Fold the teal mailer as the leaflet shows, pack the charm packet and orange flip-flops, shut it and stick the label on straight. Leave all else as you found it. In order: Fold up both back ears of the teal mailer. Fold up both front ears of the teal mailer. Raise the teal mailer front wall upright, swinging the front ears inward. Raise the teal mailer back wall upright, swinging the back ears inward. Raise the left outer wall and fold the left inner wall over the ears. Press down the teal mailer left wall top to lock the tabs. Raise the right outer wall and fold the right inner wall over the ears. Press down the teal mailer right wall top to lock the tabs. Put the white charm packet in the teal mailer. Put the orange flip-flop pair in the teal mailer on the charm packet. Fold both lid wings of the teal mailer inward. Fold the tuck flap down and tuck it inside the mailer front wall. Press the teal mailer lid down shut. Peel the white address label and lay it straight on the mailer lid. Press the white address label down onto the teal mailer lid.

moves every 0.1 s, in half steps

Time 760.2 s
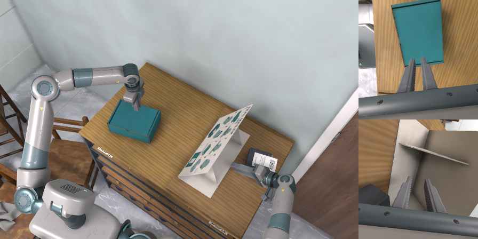C558 R562854405430548552453413517030e568804297 L448832473501600503533497594014e364754445

B488437501
B487435500
B487435500
B488438500
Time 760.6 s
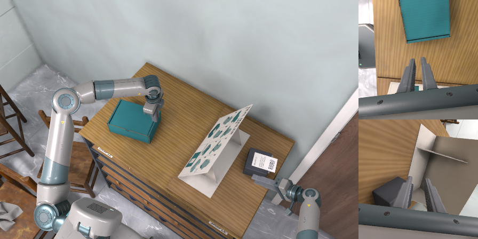C558 R585854390430548552453413517030e590804283 L470832458501600503532497595014e386754430

B489442500
B490449500
B492457500
B493467500
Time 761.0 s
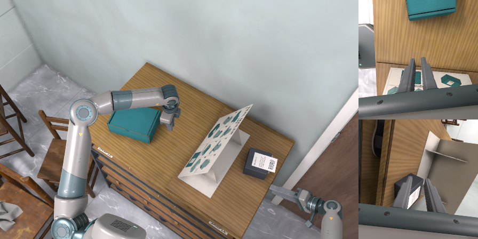C558 R602854379430548552453413517030e609804270 L487832446501600503532497595014e404755417

B495478500
B498490500
hold
L495500502
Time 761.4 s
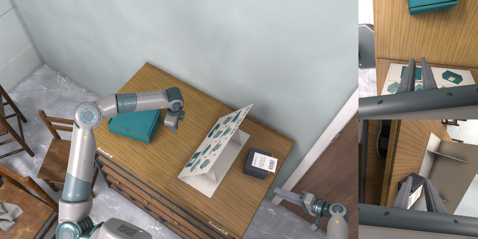C558 R605854377430548552453413517030e614804267 L490832444501600503532497595014e409755414

hold
hold
hold
hold
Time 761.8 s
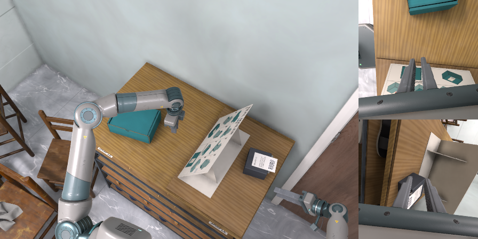C558 R606854376430548552453413517030e614804267 L491832444501600503532497595014e409755414

hold
hold
R509502531497496497500
R525506563495492496500
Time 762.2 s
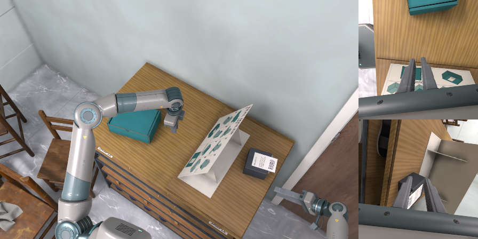C558 R606854379430549551452414517030e614804268 L490832444501600503532497595014e409755414

R538510596493492495500 L499498497
R543516611494494498500
R544516615498498499500
R541514612502502501500
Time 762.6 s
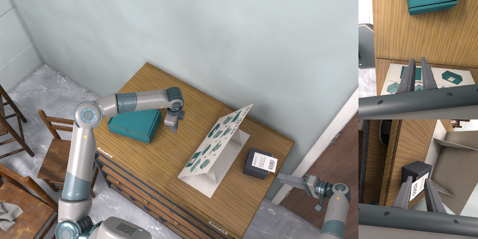C558 R614857396428551547451415517030e613804294 L491832444501600503532497595014e409755414

R536512602506508502500
R528510588507510503500
R518508558
hold
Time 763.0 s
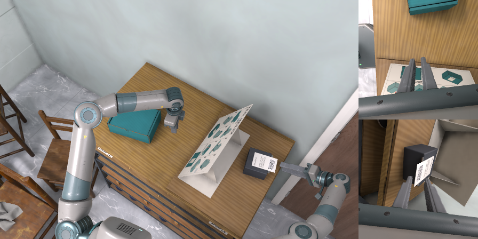C558 R619859410429548551453413517030e608811314 L491832444501600503532497595014e409754414

hold
hold
R497496497
hold
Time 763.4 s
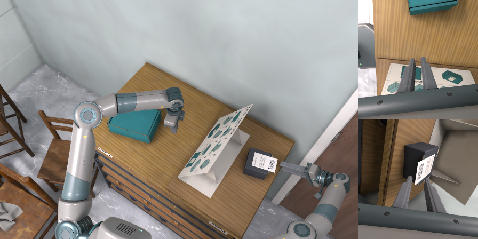C558 R619859411429548552453413517030e607811316 L490832444501600503532497595014e409754414

R489502502
R476510508501502498500e505494493
R464518510e506494485
R460518510e506496485
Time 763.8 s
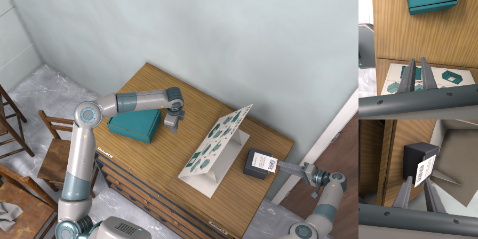C558 R616861412430549553453414517030e608810314 L491832444501600503532497595014e409754414

R460516510500502500500e503498493 Le508506501
R464510510e503500499
R471498508
R479482505
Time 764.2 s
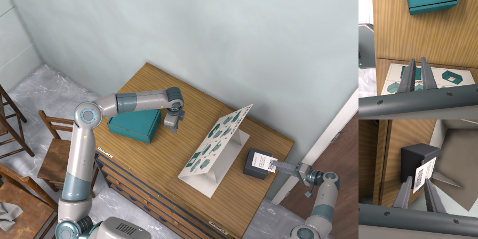C558 R611863414430548553453413517030e609809311 L490832444501600503532497595014e409754414

R487470501500500500492
R494472500
R499482497500500500478
hold
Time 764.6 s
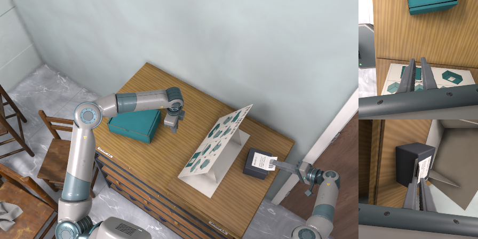C558 R610860414430548553453413517007e609807310 L490832444501600503532497595014e409754414

hold
hold
R497496497500500500493
hold
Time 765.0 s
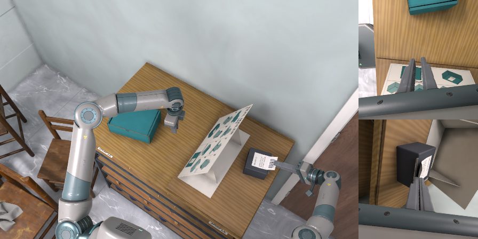C558 R611860414430548553453413517000e609807310 L491832444501600503532497595014e409754414

hold
hold
R496496499
R501490498
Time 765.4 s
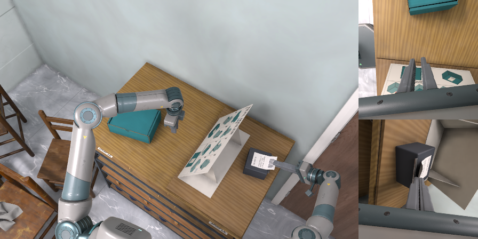C558 R611859414430548553453413517000e609807310 L490832444501600503532497595014e409754414

R503480497
R508462495
R514448492
R519432490
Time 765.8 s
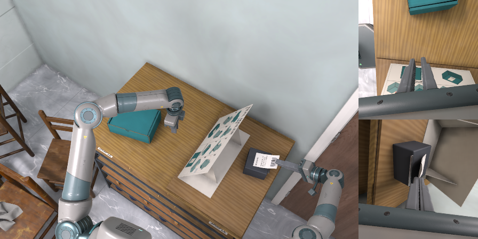C558 R613854413430548553453413517000e609805310 L491832444501600503532497595014e409754414

R521426489
R514442491
R507466494
hold
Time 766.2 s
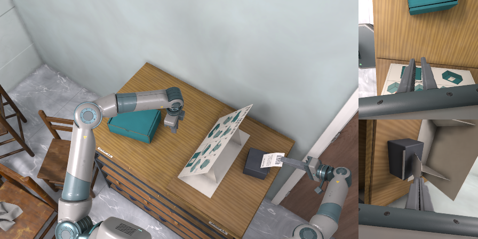C558 R615845412430548553453413517000e609802310 L490832444501600503532497595014e409754414

hold
hold
hold
hold
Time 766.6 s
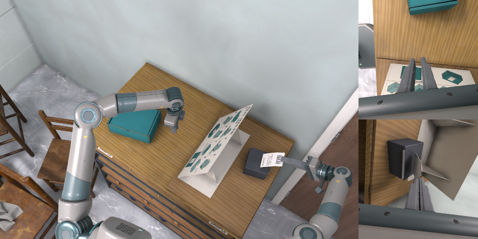C558 R616845412430548553453413517000e608802310 L491832444501600503532497595014e409754414

hold
R495498496
hold
hold
hold
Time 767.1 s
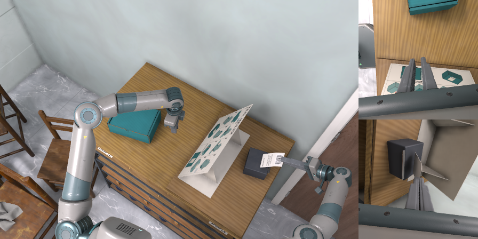C558 R615845412430548553453413517000e609802310 L490832444501600503532497595014e409754414

R488458498501508498500
R477418498501516498500
R469380497501522498500e512428423
R463368496500524500500e505424425
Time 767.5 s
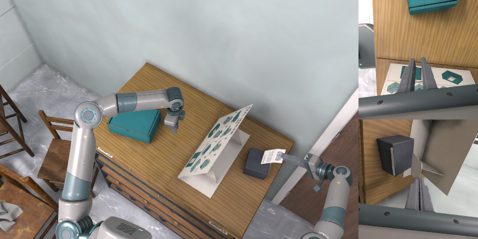C558 R613833412435549559454414521000e610796301 L491832444501600503532497595014e409754414

R457366501500526500500
R452370507500526500500
R444374513500526500500
R438378517500526500500
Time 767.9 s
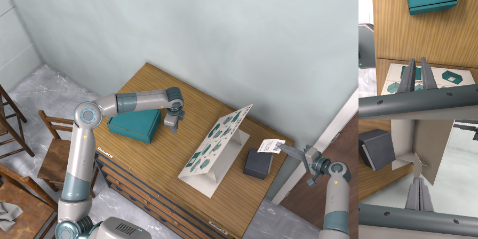C558 R606815413444549566457414527000e610784290 L490832444501600503532497595014e409754414

R428384520500526500500e489452468
R422388524502526501500
R419398527502524501500
R425408529502522501500
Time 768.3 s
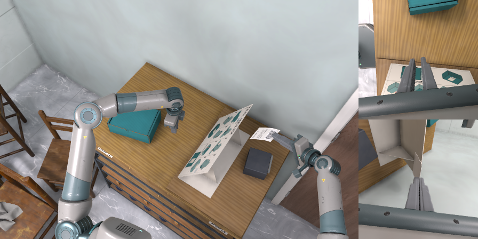C558 R593795418455549575462414534000e608775284 L490832444501600503532497595014e409754414

R445436520
R470464510500508500500
hold
hold
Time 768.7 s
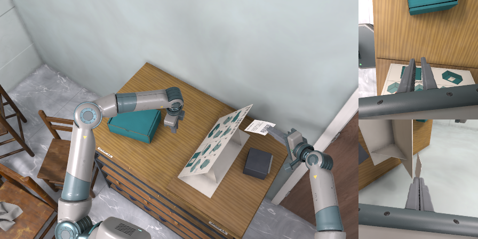C558 R588789420459549577464414536000e606769284 L490832444501600503532497595014e410754414

hold
hold
R494498498 B501503500
B502511500
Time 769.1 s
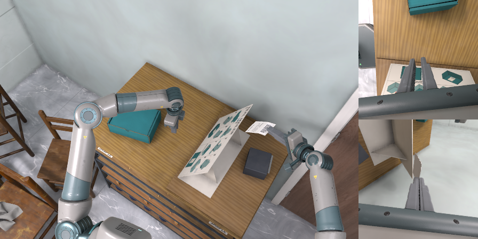C558 R588789420459549577464414535000e605769284 L490831444501600503532497595014e409754414

B504523499
B507535499
B509546500
B511555500
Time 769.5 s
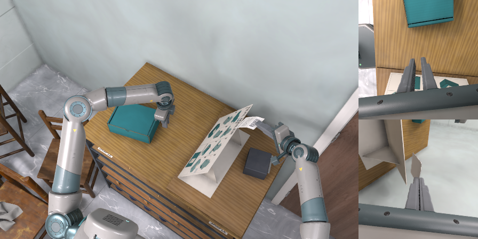C558 R578789427459549577464414535000e594769291 L480831451501600503533497595014e398754421

B512562499
B513566499
B513567499
B513566499
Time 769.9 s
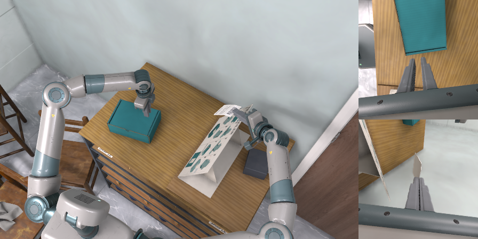C558 R552789444459549577464414536000e572769306 L454832469501600503533497594014e376754437

B512562499
B511557500
B510549500
B508539500
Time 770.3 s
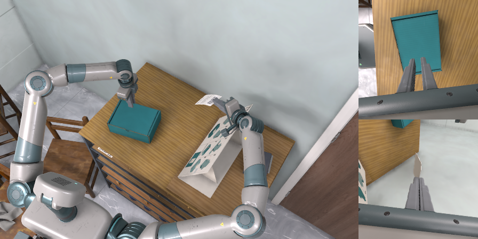C558 R533789457460549577464414536000e552770319 L435832482501600503533497594014e356754450

B505527500
B503515500
hold
hold
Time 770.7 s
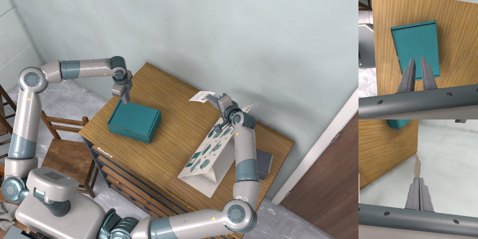C558 R528789460460549577464414536000e545769324 L431832485501600503533497594014e350754455

hold
hold
hold
hold
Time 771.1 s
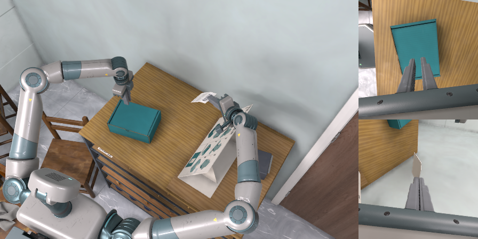C558 R529789460459549577465414536000e546769324 L432832485501600503533497594014e350754455

hold
hold
hold
R466516515502498501500
